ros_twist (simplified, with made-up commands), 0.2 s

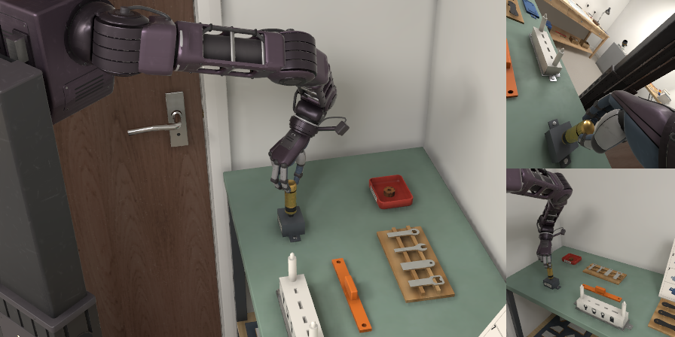R 402 -253 980, -1 0 -100, -99 16 1, 18, tips 12 22 104, 20 53 106, 5 53 105, -8 34 49, -18 33 44. Base. Camera -755 -1163 2041, 62 54 -57, 64 -77 -4

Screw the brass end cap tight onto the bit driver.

twist: {linear: {x: -0.004, y: 0.005, z: 0.000}, angular: {x: 0.00, y: 0.01, z: -2.16}}
gripper: {position: 0.004}
thumb: {thumb_x: 0.000, thumb_y: 0.000, thumb_z: 0.000}
index: {index_x: 0.000, index_y: 0.000, index_z: 0.000}
middle: {middle_x: 0.000, middle_y: 0.000, middle_z: 0.000}
ring: {ring_x: 0.000, ring_y: 0.005, ring_z: -0.003}
little: {little_x: -0.001, little_y: 0.004, little_z: -0.005}
cmd_vel: {linear: {x: 0.000, y: 0.000}, angular: {z: 0.00}}
